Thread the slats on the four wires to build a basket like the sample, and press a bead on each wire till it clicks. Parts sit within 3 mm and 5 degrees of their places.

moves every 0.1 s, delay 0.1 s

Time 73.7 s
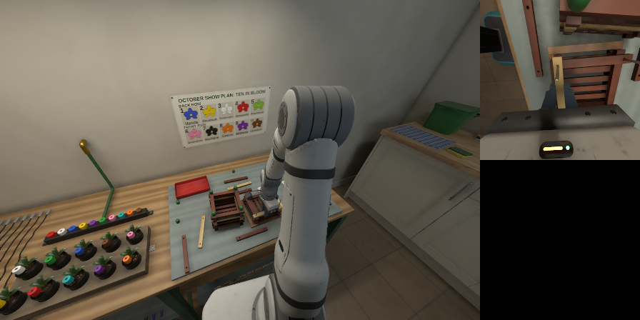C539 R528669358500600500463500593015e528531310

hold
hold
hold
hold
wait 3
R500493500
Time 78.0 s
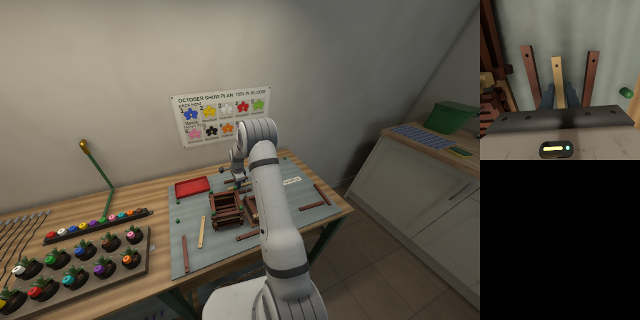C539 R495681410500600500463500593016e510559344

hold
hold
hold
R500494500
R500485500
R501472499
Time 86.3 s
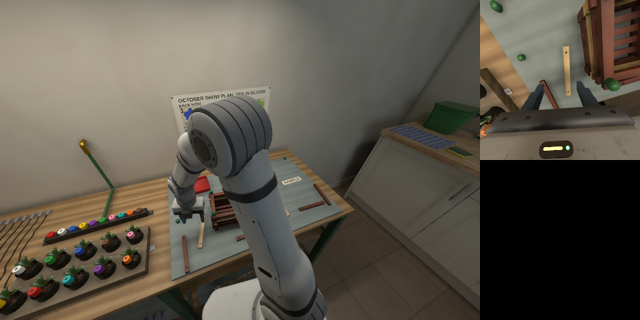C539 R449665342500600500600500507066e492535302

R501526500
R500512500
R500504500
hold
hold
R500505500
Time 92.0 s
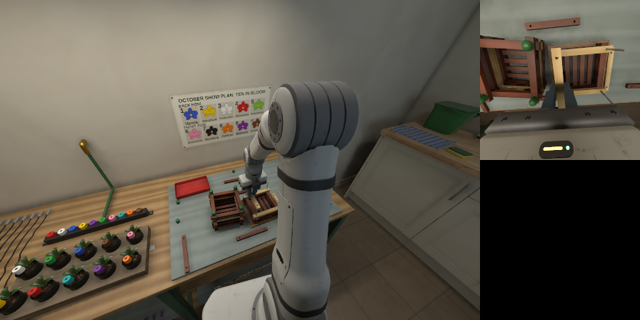C539 R512651368500600500593500536015e522528302

R500512500
R500517499
R500523500
R500527500
R500524500
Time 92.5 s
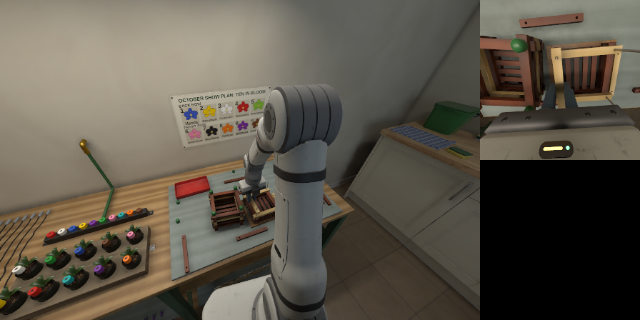C539 R512662368500600500593500536015e521531310

R500517499
R500508499
R500503500
hold
hold
R500500500500500500510
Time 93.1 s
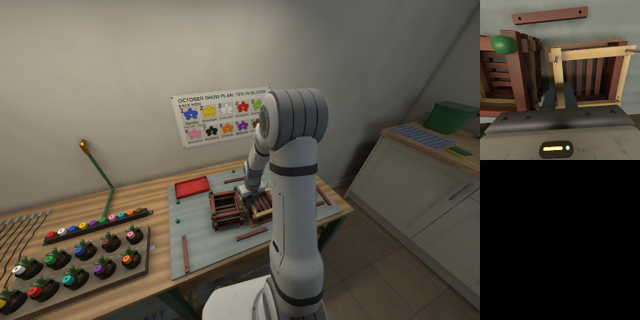C539 R512667368500600500593500536015e520533314

R500500500500500500507
hold
hold
R501498500
R503491501
R508484502
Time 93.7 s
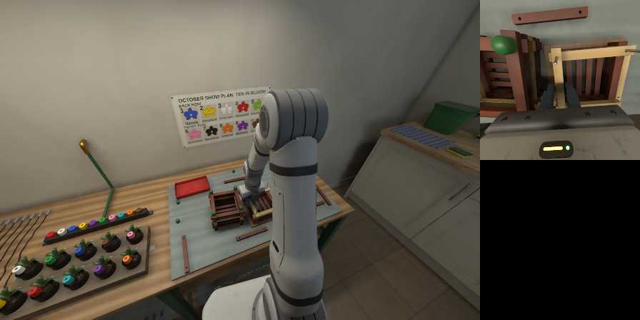C539 R512666368500600500593500536022e521533313

R522485507
R538491511
R549496515500499500500
R554499516
R555502517
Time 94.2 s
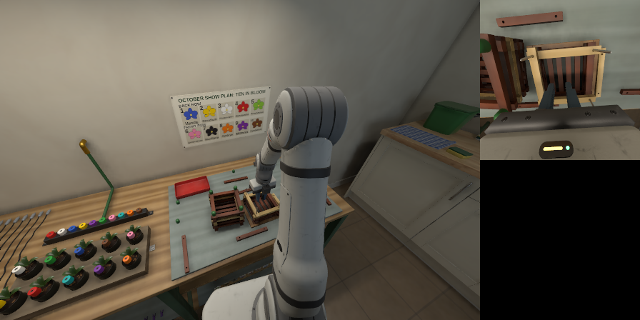C539 R529661373499600500593501537022e529532313

R553506516
R543513512500499499500
R529519508
R515524505
R505524502
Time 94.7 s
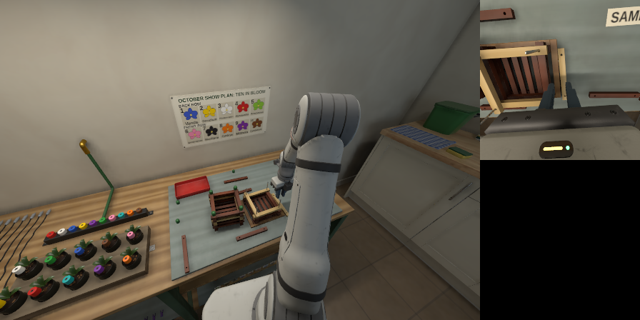C539 R551667380500600500593500538022e539538322

R500515500
hold
hold
hold
R500508500498500505500
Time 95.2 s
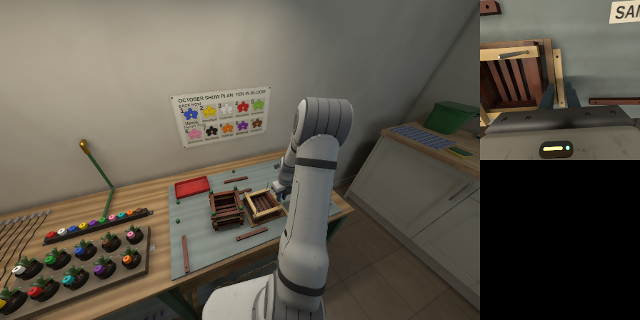C539 R551672380500600500593500538022e539540324

R500514500496500511500
R501517501495500514500
R500515501495500513500
R500511500497500508500
R500508500
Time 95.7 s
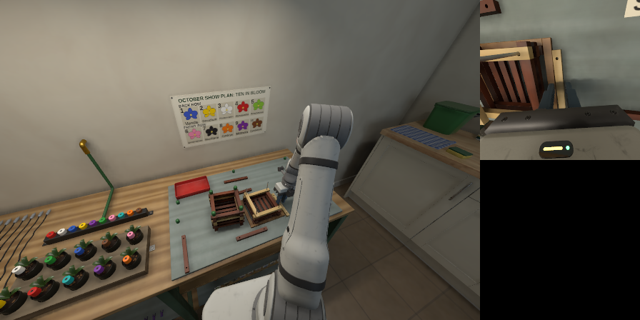C539 R551679380481598493591520537022e547547332

R501504500
R502501500
R505501501
R507501503
R508501503
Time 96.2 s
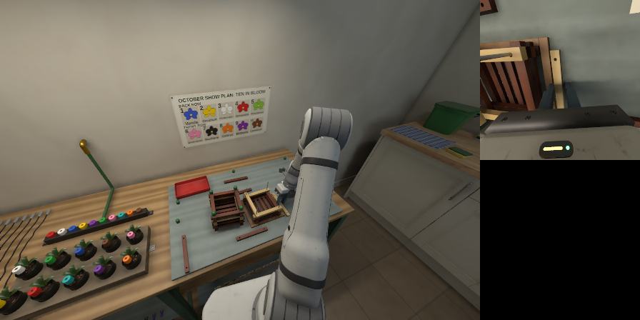C539 R552680381480598492590521537022e548548333

R507501503500500499500
R504501501502500494500
R501501500504500489500
R499501500505500487500
R499501500505500488500
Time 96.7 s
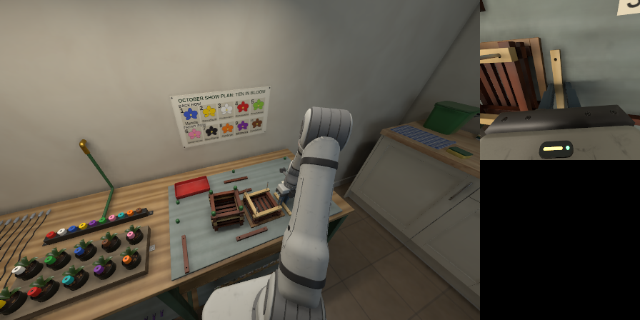C539 R555681382491599496592510538022e545547332

R500500500504500492500
hold
R500500500
hold
R500500500500500500478
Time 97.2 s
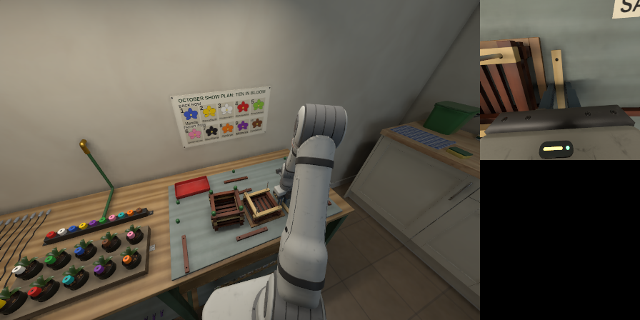C539 R554681382500600500593500538022e542546331

hold
hold
hold
R500498500
R500491500
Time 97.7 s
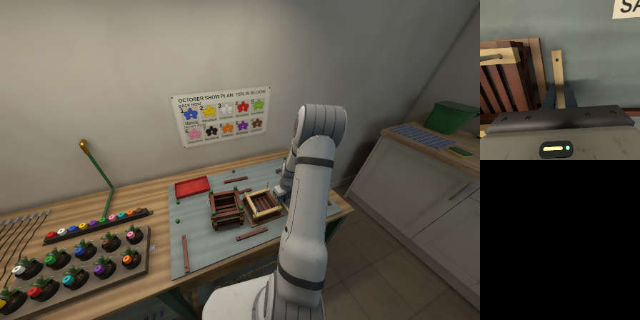C539 R555681382500600500593500538015e543545331

R500480500
R499466499
R497457499499501500500
R494452499
R490452500500501500500
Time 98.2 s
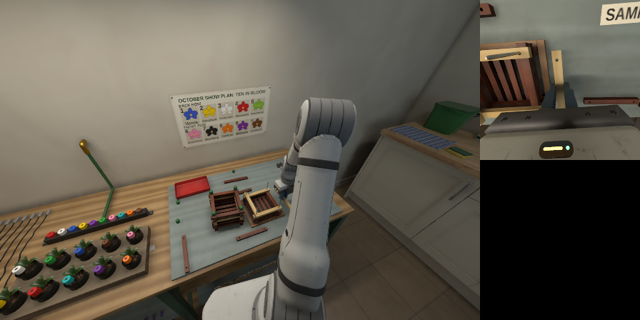C539 R554666381500600500593500537015e539537319

R484457499500501500500
R478466498500501501500
R478481498
R481494499500501500500
R489500500
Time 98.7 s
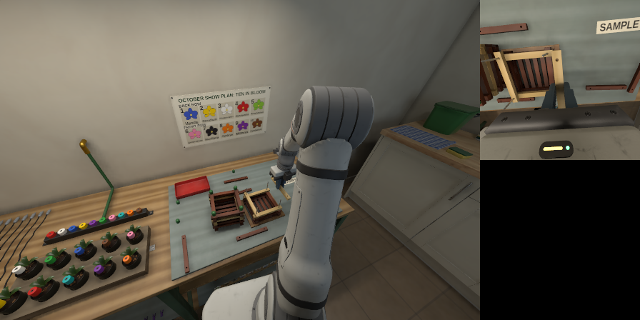C539 R545649381500600500593500536015e533531310

hold
hold
hold
R494501498500499500500
R489502497500498500500
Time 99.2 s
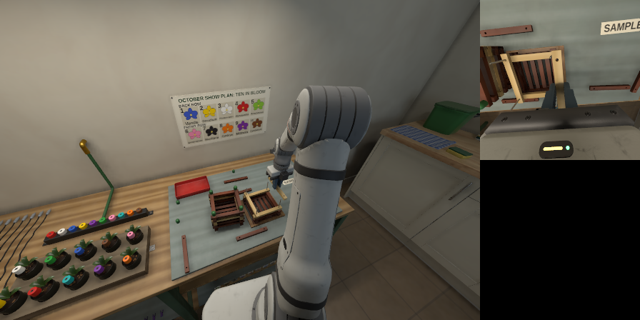C539 R542649381500600500594500535015e533531309

R491503497
R497505499
R500507500
R500509500
R500513499
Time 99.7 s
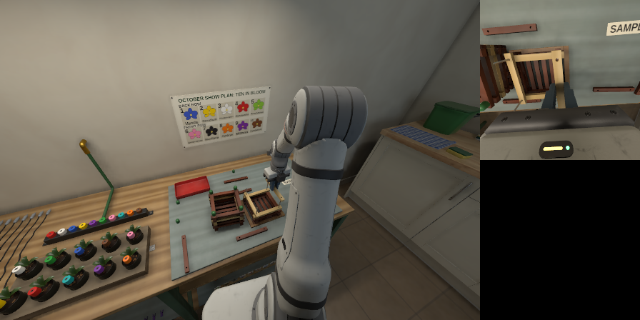C539 R539652380500600500593500537015e532532311

R500517500
R500523500
R500527500
R500524499
R501517499
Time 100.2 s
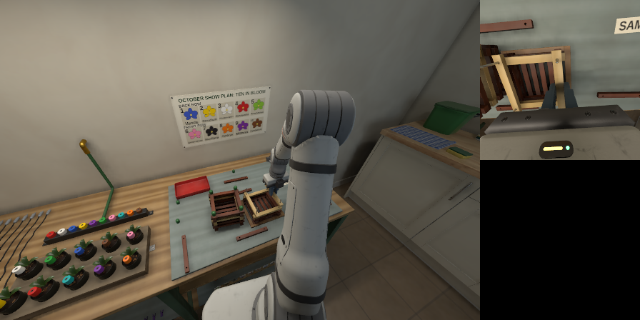C539 R539663380500600500593500537015e533536318

R500508500
R500503500
hold
hold
R500500500500500500514
hold
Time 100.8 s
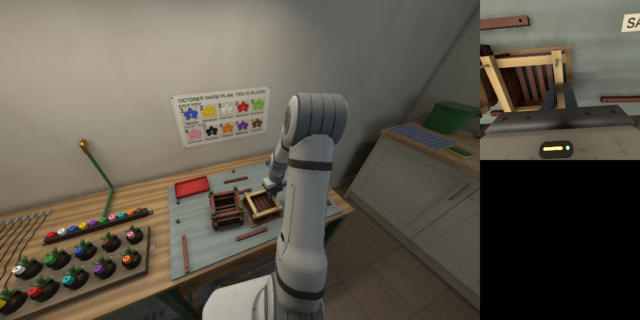C539 R540666380500600500593500537015e533537320

hold
hold
hold
hold
R501494500
R502483500500498500500
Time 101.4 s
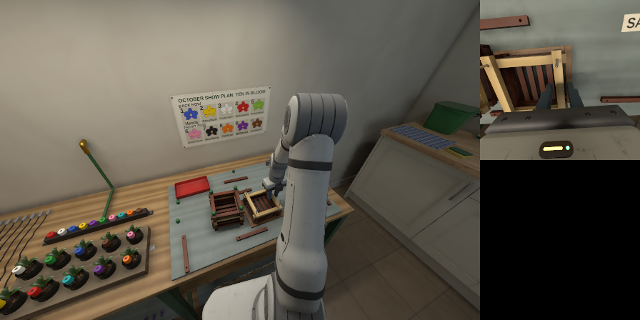C539 R540666380500600500593500537029e533536320

R506477499500494500500
R514480498500487500500
R520488498500483500500
R522495498500481500500
R522499498500480500500
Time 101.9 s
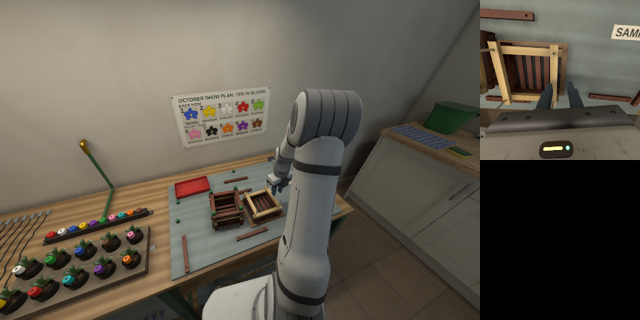C539 R546658379500600500584500554029e536533314

R523502498500480500500
R523504498500481500500
R522505498500481499500
R522505498500480499500
R522505499500480500500
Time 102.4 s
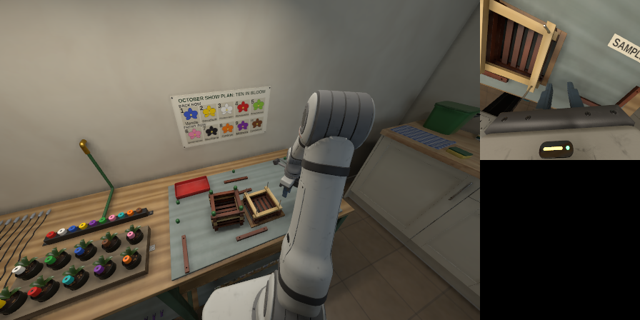C539 R558659378500600500559500580029e541535315

R523505498500481500500
R522505498500481500500
R522505498500480499500
R522506498500480499500
R522506498500480500500
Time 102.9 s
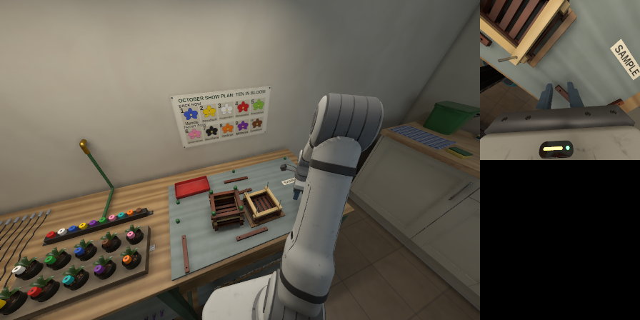C539 R570662377500600500527500596029e547537317

R522507498500481500500
R522507498500481500500
R521507498500480500500
R521508498500480500500
R521509498500481499500
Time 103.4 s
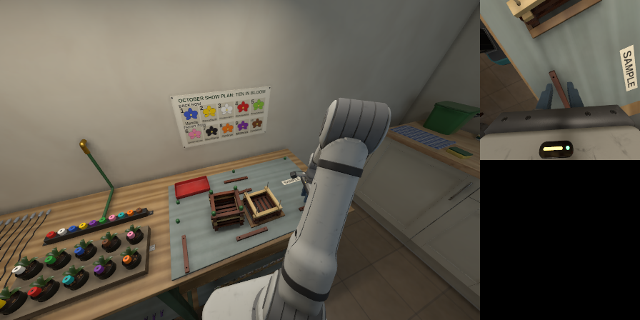C539 R581666376499600500491500600029e554540319

R520512498500484499500
R517515499500489500500
R511513499500495500500
R505506499
hold
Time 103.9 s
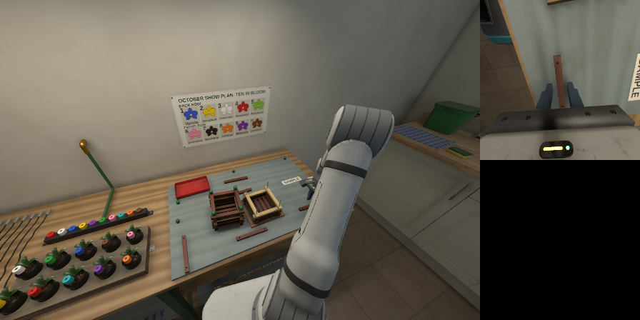C539 R589672375500600500471500596029e559544322

hold
hold
R500506500
R500513500
R500518501500499500500
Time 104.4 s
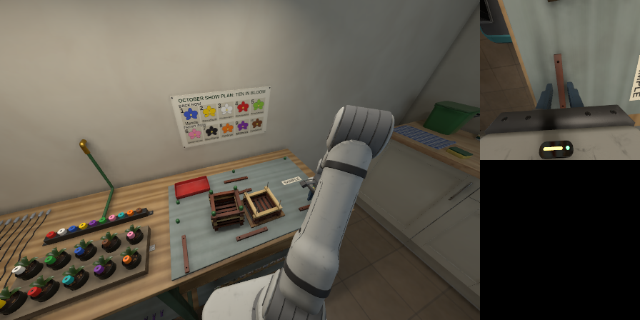C539 R590674375500600500471500596029e560545324

R500518501
R500514500
R500510500
hold
hold
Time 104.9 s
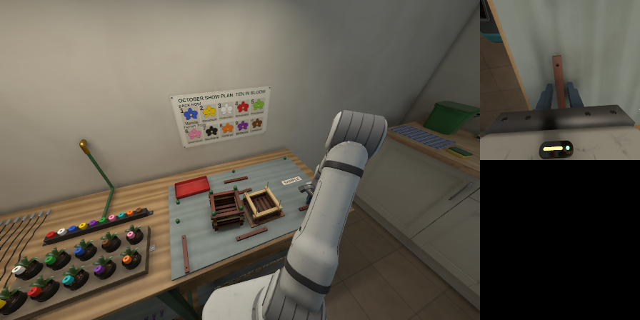C539 R590681376500600500470500595029e561548327

hold
R500500500500500500471
hold
hold
hold
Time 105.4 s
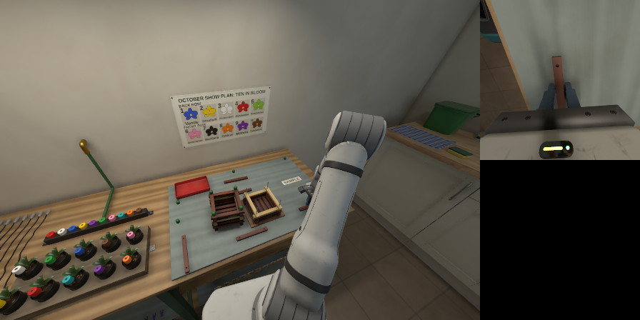C539 R590682376500600500470500595016e562549327

hold
hold
R500498499
R500489499
R499478499
R496464499
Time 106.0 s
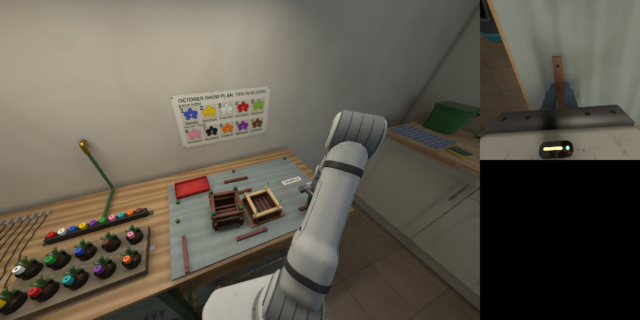C539 R590679375500600500470500595015e560546324

R492455498
R484451495500499500500
R476454491
R468460489500499500500
R462466487500499501500
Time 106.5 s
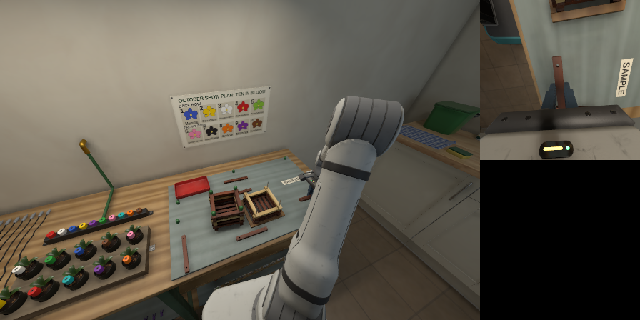C539 R581656373501600500469500595015e548533310

R456474485500498501500
R453480484
R451487483500499500500
R450491483
R449495482499499501500
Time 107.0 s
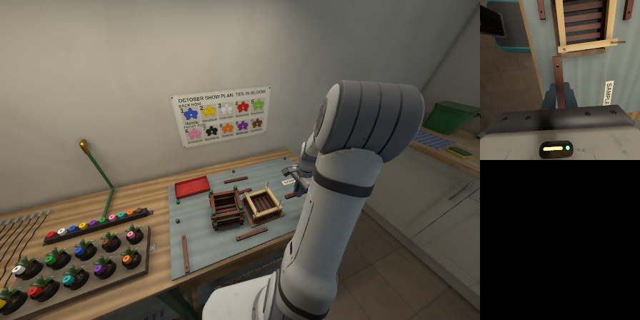C539 R557644364501600500467500594015e535526294

R449499483499498501500
R450504484
R454509485500499501500
R467514488
R482516493
